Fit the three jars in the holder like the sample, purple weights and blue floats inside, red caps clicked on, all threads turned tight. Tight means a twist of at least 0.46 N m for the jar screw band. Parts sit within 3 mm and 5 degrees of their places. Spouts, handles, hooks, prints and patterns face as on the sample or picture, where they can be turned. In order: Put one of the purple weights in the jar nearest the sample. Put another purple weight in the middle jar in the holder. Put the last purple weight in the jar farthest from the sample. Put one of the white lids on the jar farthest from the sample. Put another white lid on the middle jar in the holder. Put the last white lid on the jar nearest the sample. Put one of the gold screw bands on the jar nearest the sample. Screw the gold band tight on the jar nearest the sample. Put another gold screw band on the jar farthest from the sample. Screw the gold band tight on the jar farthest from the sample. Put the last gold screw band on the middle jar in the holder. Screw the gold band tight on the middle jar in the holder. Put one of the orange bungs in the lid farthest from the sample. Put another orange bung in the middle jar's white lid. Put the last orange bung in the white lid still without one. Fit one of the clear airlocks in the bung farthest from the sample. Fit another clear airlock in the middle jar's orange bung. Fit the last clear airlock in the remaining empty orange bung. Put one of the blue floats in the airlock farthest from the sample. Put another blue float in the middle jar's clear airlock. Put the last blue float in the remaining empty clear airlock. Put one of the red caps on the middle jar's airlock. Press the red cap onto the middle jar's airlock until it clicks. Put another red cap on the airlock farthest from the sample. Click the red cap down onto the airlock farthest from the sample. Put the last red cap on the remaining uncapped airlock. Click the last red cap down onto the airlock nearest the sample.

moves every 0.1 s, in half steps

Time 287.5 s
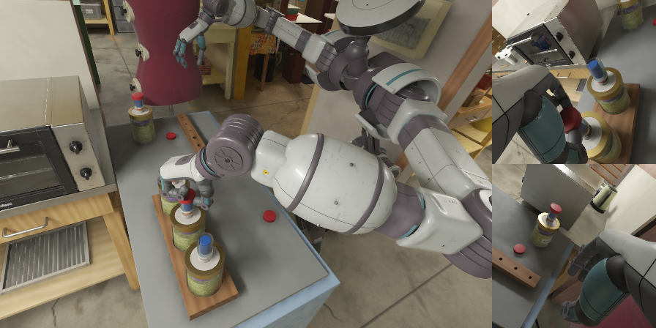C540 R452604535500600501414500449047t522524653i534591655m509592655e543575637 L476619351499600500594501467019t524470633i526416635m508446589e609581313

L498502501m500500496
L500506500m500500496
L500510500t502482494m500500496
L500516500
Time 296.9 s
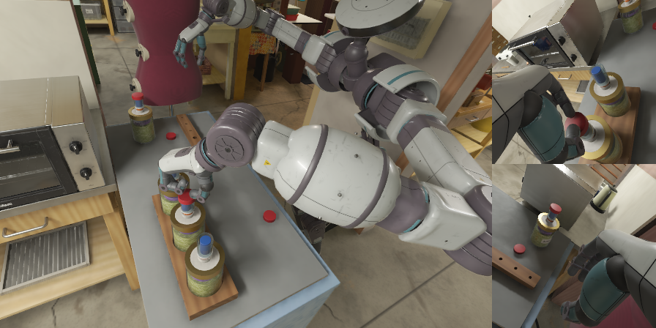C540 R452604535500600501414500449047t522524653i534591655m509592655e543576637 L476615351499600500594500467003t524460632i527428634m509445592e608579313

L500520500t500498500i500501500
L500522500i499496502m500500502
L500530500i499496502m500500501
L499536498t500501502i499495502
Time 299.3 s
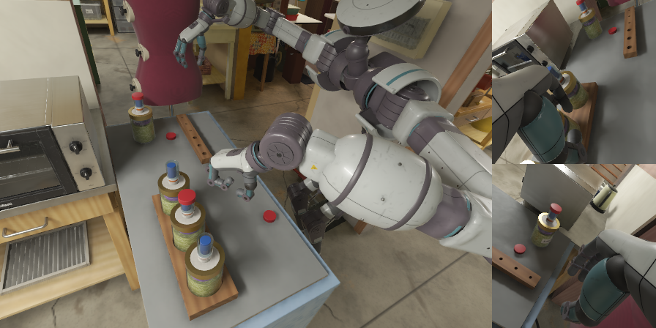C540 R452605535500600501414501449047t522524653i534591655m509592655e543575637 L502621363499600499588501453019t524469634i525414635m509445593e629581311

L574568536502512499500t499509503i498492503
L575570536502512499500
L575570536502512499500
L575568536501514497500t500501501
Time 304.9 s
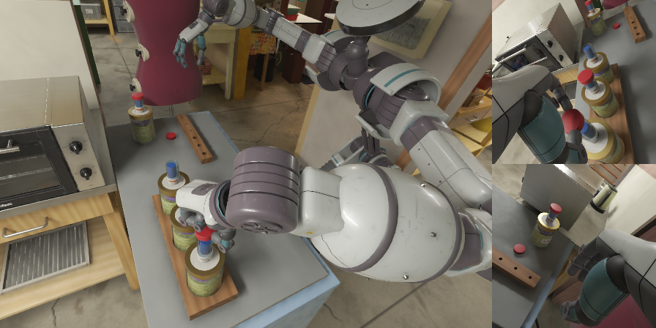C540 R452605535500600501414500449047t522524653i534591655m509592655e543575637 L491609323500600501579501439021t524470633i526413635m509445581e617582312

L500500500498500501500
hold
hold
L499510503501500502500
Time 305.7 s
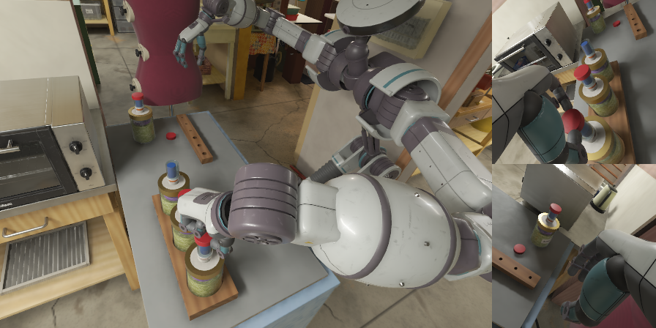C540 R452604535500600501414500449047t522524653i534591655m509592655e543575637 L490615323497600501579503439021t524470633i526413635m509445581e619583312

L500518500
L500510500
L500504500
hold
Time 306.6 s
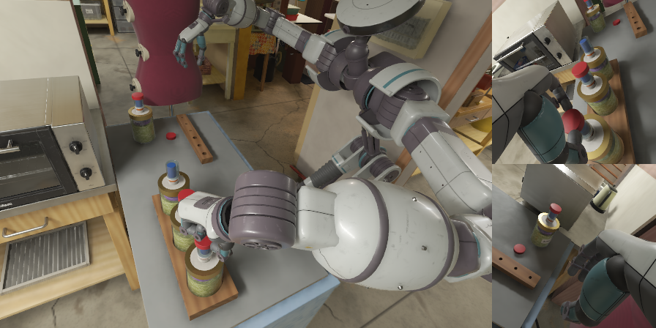C540 R452604535500600501414500449047t522524653i534591655m509592655e543575637 L490617323496600501579503439022t524471633i525413636m509445581e620584311

Lt500501500i500499500
Lt500501500
Lt500504500i500497500
Lt500505500i500497500
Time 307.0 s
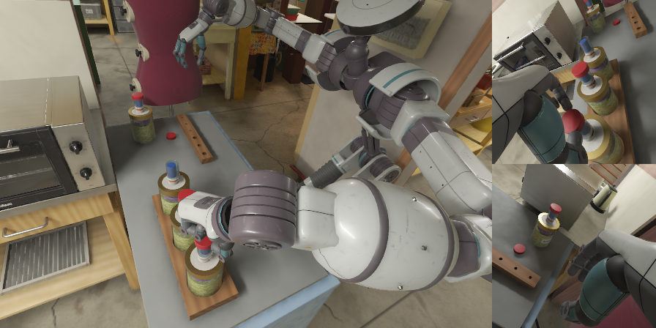C540 R452604535500600501414500449047t522524653i534591655m509592655e543575637 L490617323496600501579503439024t524472633i525411636m509445581e620584311

Lt500503500m500500502
Lm500501506
L500496500t500499500i499499500m500500507
L500484500m500500507
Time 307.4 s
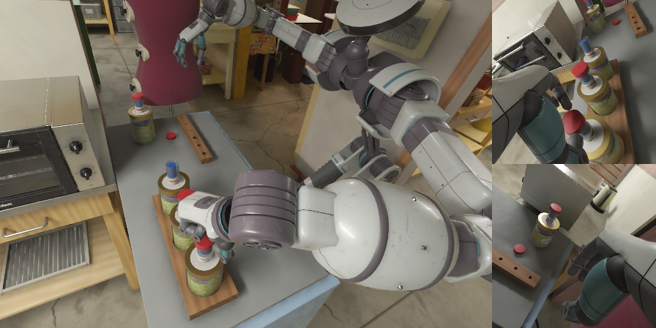C540 R452604535500600501414500449047t522524653i534591655m509592655e543575637 L490617323497600501579503439028t524476633i525409636m509446585e620584311

L500472500t500499500i500502499m500500506
L500474500t500496500i501506500
L500486500t500492500i501509500
Lt500490500i501511500m500500501
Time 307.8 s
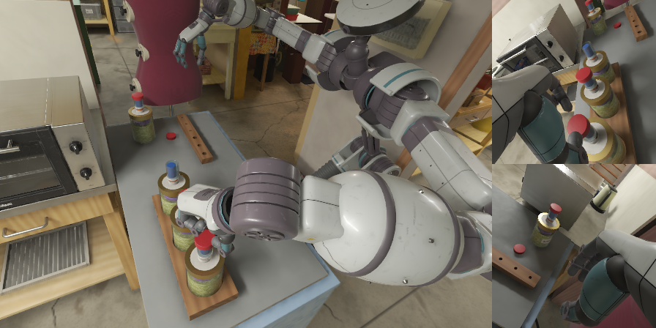C540 R452604535500600501414500449047t522524653i534591655m509592655e543575637 L490612323496600501579503439024t524473633i525412635m509446592e619583312

Lt500490500i501510500
Lt500493500i501505500
Lt500495500i500504500
Lt500506499i500502499
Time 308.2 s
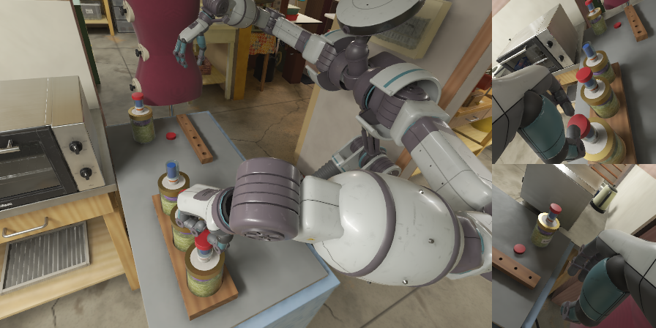C540 R452604535500600501414500449047t522524653i534591655m509592655e543575637 L490612323496600501579503439007t524462633i526423635m509446593e619583312

Lt500500498i501508497m500500498
Lt500501500i500501500m499500500
L500502500t500498501i500499501m500500501
L500504500t500497501m500500501
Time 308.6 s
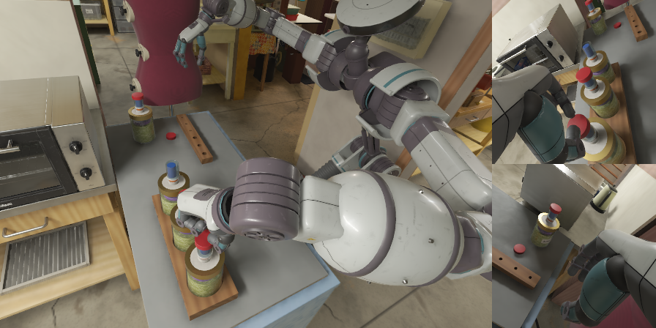C540 R452604535500600501414500449047t522524653i534591655m509592655e543575637 L490613323496600501579503439007t524463633i527426635m508446592e619583312

L500508500t500498499i500501499
L500512500t501493497i501507497m500500497
L500518500t500498500i500499500m500499500
L500520500m500500501
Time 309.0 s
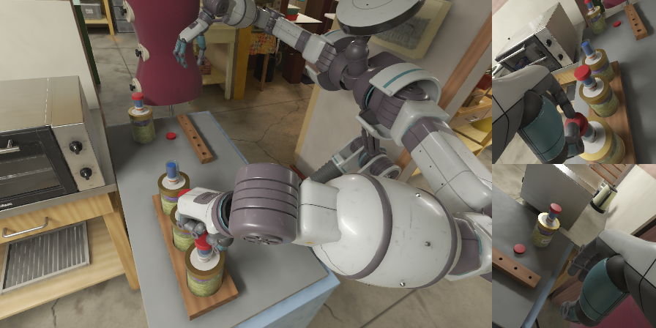C540 R452604535500600501414500449047t522524653i534591655m509592655e543575637 L490615323496600501579503439000t525458632i527429633m509446591e619584312

L500522500
L500528500i499497502
L499534498t500503503i499496503
L499534498t500503503
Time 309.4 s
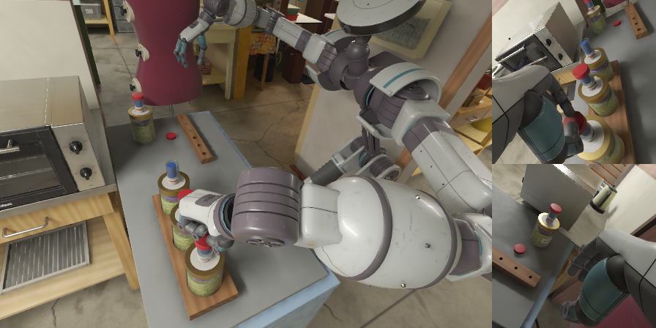C540 R453604536500600501414500449047t522524653i534591655m509592655e543575637 L491616323496600501579504439001t524457631i527426633m509446593e620584311

L497534499t500504504i499496504
Li499495504
Lt500505505i499495505
L497530499i499494505
L497514499t500506506i498494506
L497496499i498493506
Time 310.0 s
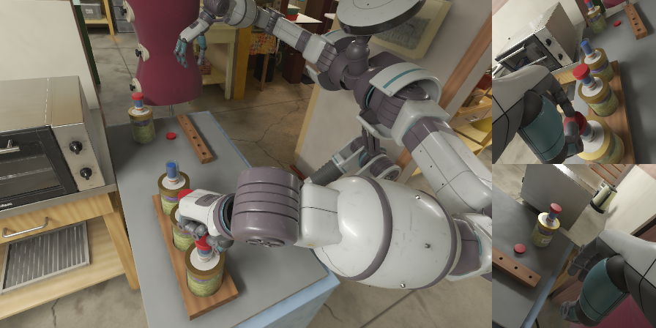C540 R453604536500600501414500449047t522524653i534591655m509592655e543575637 L491616323496600501579504439001t524457632i527426634m509446593e619584312

L497490499i498493505
L499484498t500504502e500490500
L500472504e494488500
L497460514t500498498i501502498e492488501
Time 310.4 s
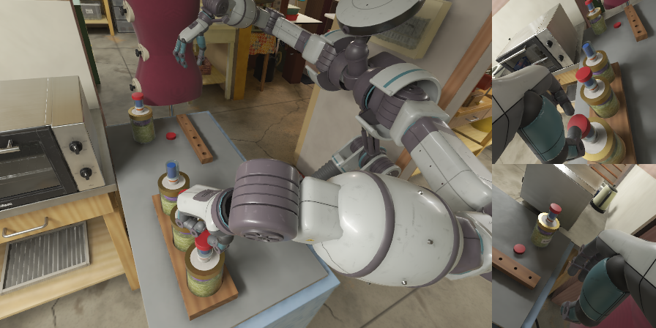C540 R452604535500600501414501449047t522524653i534591655m509592655e543575637 L490612323496600501579503439010t524463637i525419639m509446593e619583312

L487470539500504500500t500496497i501504496e477490502
L475484565500508500500t500497497e467494504
L467498587499508498500t500502498i500498498e462498506
L465502594499508498500t500507499i499494499e458500507
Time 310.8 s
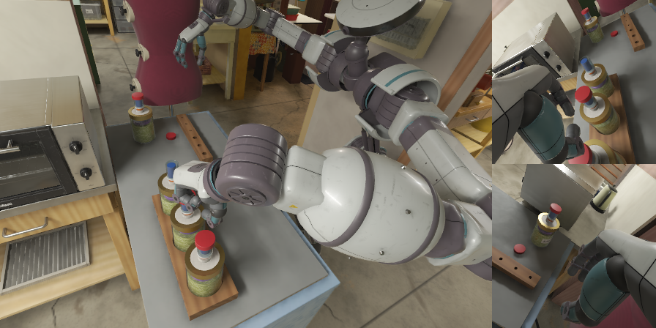C540 R452604535500600501414501449047t522524653i534591655m509592655e543576637 L486608336497600501576503436006t524461633i526422635m509446593e613581312

L465504601500510500500t500511502i499490500e454498509
L467508600500510500500t500512501i499489500e450500510
L465504601500510500500t499511503i498489503e445502512
L465506599500510500500t500508502e444500515
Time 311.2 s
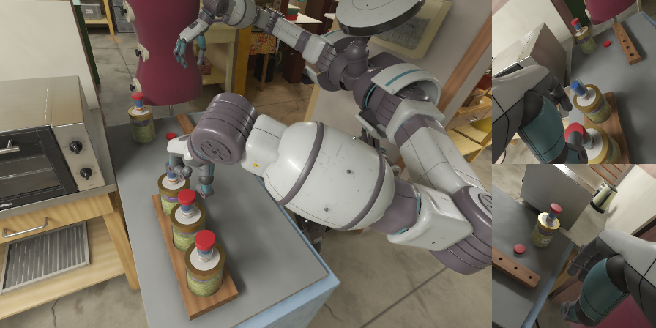C540 R452605535500600501414501449047t522524653i534591655m509592655e543576637 L478609358498600500571502430026t524474635i525409636m509446593e601581315

L465506599500510500500e444500517
L465506599500510500500e441498520
L465512601502510499500e436500522
L465510599501510502500
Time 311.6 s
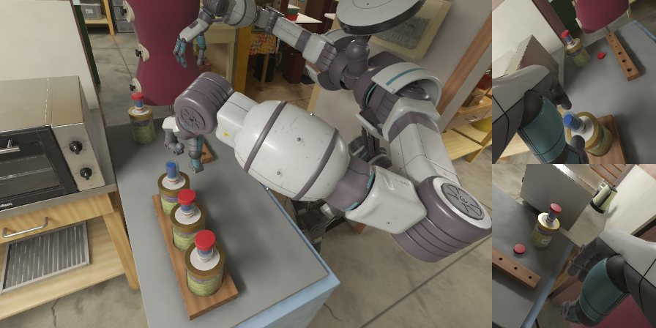C540 R452604535500600501414500449047t522524653i534591655m509592655e543575637 L470610379498600501566502425032t524478636i524406638m509446593e588580319

L466518596500510500500
L466518596500510500500
L467536594500508500500e439508531
L466542592501508502500e444510532
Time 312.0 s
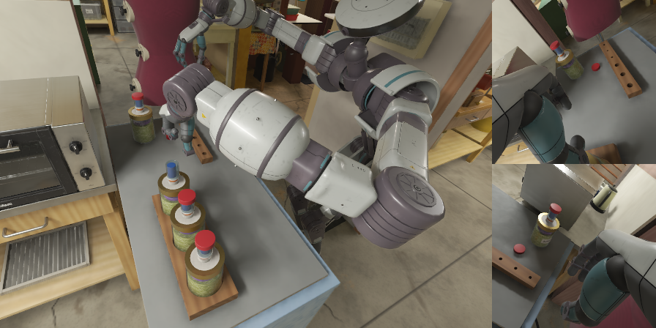C540 R452604535500600501414501449047t522524653i534591655m509592655e543576637 L463615400499600500561501420032t524478636i524406638m509446593e573582326

L468542591501510502500e439514538
L470544590500510500500e438518540
L468544591500508500500e439516542
L468546591500508500500e437516547
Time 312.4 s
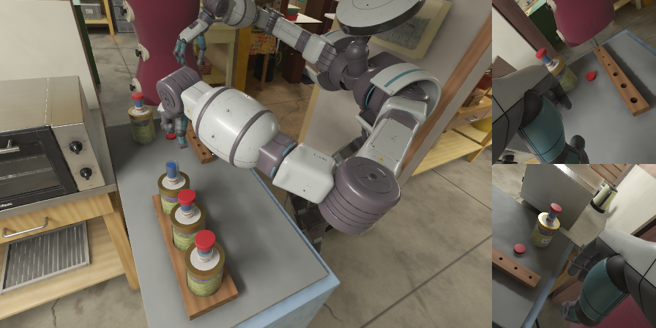C540 R452605535500600501414501449047t522524653i534591655m509592655e543576637 L456623418499600500555501417032t524478636i524406638m509446593e560585334

L466540592501508502500e438518551
L468542591501508502500e443520552
L470546590500510500500e442520556
L467544589500510500500e443520560
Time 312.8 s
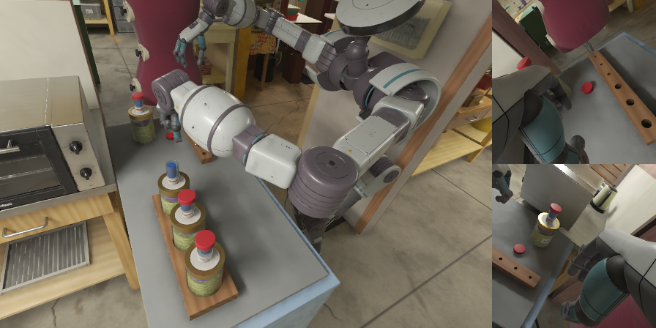C540 R452604535500600501414501449047t522524653i534591655m509592655e543575637 L448634440499600500549500413032t524478636i524406638m509446593e546589346

L468542591501508502500e446520561
L468542591501508502500e447520565
L470544590500510500500e448522571
L469542589500508500500e452522571
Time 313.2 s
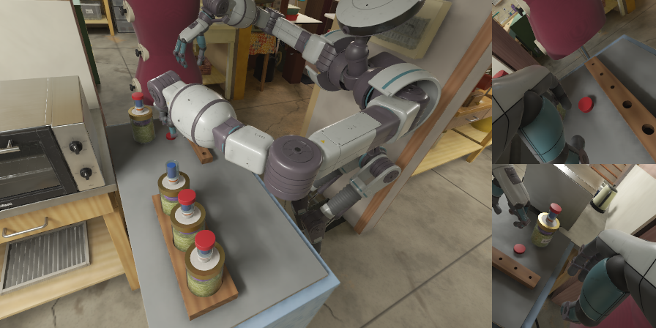C540 R452604535500600501414501449047t522524653i534591655m509592655e543575637 L442642457500600500544500410032t524478636i524406638m509446593e534593361

L471540582499508503500e456520570
L476538571499508503500e466520562
L482536549e478520545
L490536530501502502500e488520526
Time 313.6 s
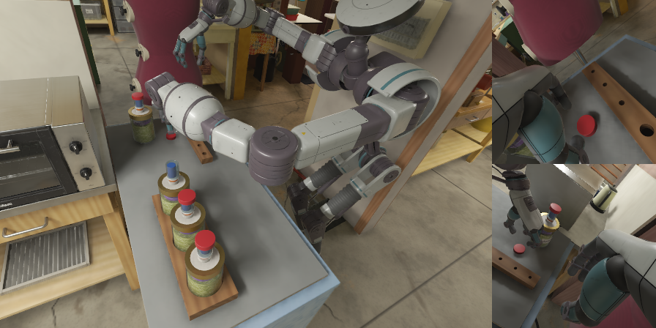C540 R452604536500600501414501449047t522524653i534591655m509592655e543575637 L436652475500600499538500408032t524478636i524406638m509446593e526598375

L496524512
hold
hold
hold
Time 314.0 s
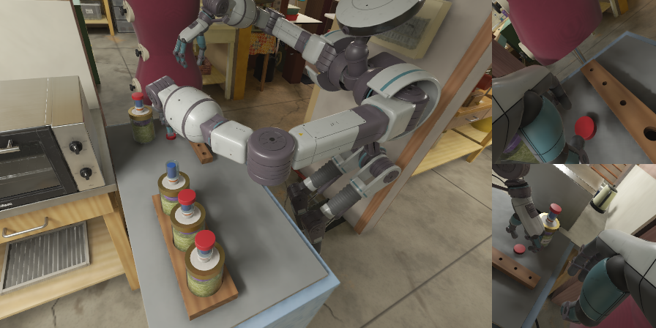C540 R452604535500600501414500449047t522524653i534591655m509592655e543576637 L435655476499600500538500407032t524478636i524406638m509446593e526599376

L504514500
L505528502502500499500
L505538502
L501538502t500498497i501502497
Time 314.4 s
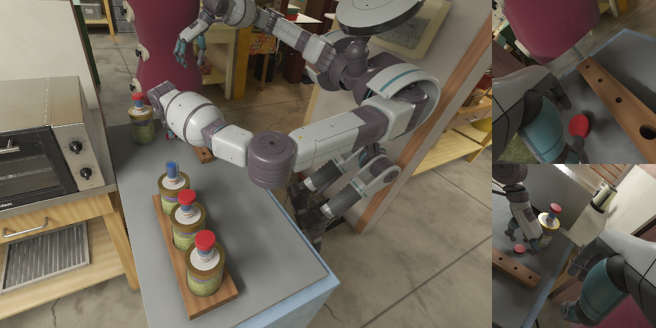C540 R452605535500600501414500449047t522524653i534591655m509592655e543576637 L436660477499600501538501407032t524478636i524406638m509446593e526603376

L500532500t500494497i501505497
L500524500
L500512500i500504500
Li501505500
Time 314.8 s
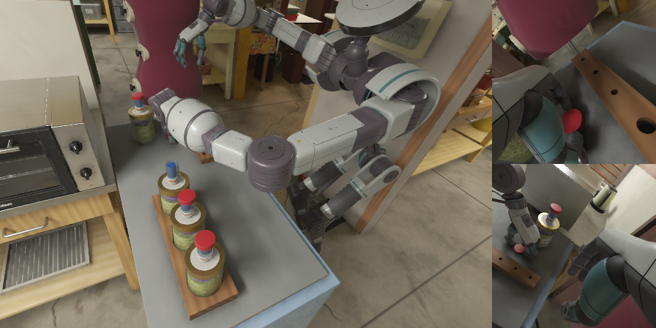C540 R452604535500600501414500449047t522524653i534591655m509592655e543576637 L436665477499600501538501408024t524473634i525411635m509446593e527606376

Li501505500
L500500500499500498500t500497500i501505500
Lt500499499i500501499
Lt500497499i500502499m500500497
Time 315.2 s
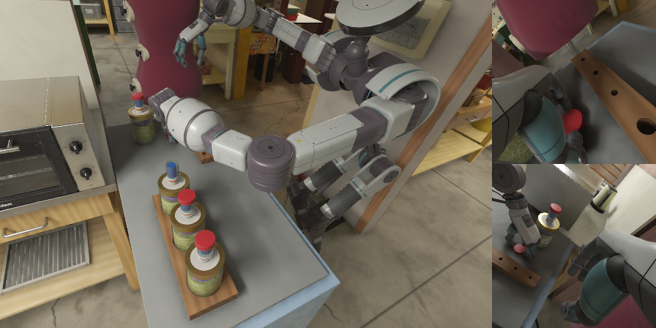C540 R452604535500600501414500449047t522524653i534591655m509592655e543576637 L436665477500600500538500408022t524472634i526414636m509446593e526606377

Lm500501496
Lt500496499i500503499
Li501504499m500500496
Lm500500496
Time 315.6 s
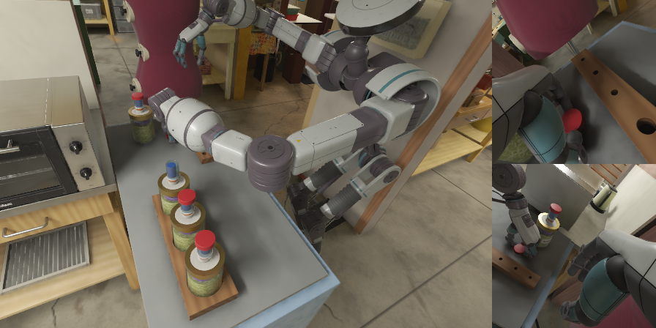C540 R452604535500600501414500449047t522524653i534591655m509592655e543576637 L436665477500600500538500408020t524471633i525414635m509447589e526606377

Lm500500496
Li500504499m500500496
L500498500
L500486500m500499497e500484496
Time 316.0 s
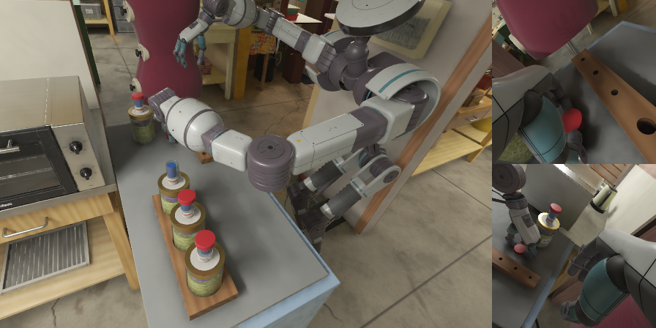C540 R452605535500600501414500449047t522524653i534591655m509592655e543576637 L436665477500600500538500408020t524471633i525414635m509446584e526606377

L502472499
L501452497
L503442490
L509434467500498500500
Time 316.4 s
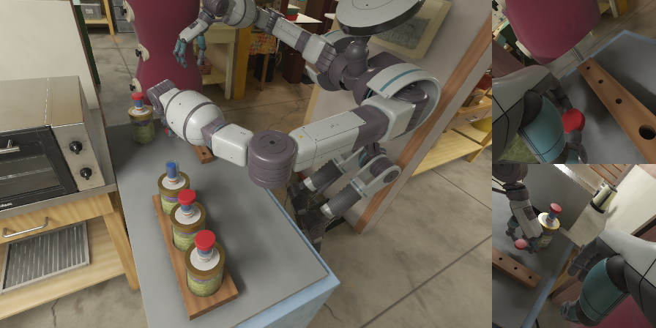C540 R452605536500600501414500449047t522524653i534591655m509592655e543576637 L436656476500600500538501408021t524471633i525414635m509445582e526601375

L515438439e525466448
L520444418500496500500e534466436
L524450410500496500500e542474431
L525452407502496499500e547480431
